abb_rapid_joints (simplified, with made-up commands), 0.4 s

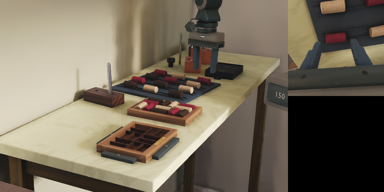R joints 37 27 -36 129 30 32 -111, 208 -351 884, 0 0 -100, 26 -96 0, 54. Torso joints 512. Base. Camera 1238 738 1248, -56 -77 -30, -81 58 2
MoveAbsJ [36.5,27.1,-35.6,129.0,30.1,32.2,-110.5], v10, fine, tool0;
g_MoveTo 54.1;
Set_torso [511.8];
Set_base [0.0,0.0,0.0];

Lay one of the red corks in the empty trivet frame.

MoveAbsJ [38.2,28.4,-33.8,129.2,31.5,30.6,-112.3], v30, fine, tool0;
g_MoveTo 51.1;
